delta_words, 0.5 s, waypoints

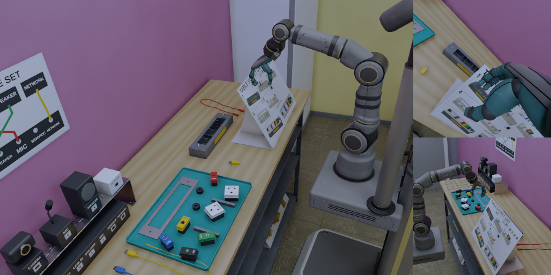R 157 593 1228, 14 99 -8, -85 17 50, 46, tips 13 10 105, 18 69 106, 3 69 105. Base. Camera 900, -5 56 83, 100 10 0

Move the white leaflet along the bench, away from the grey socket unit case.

R right 1 away 1 open 1t500500500i500500500m500500500 B568369526
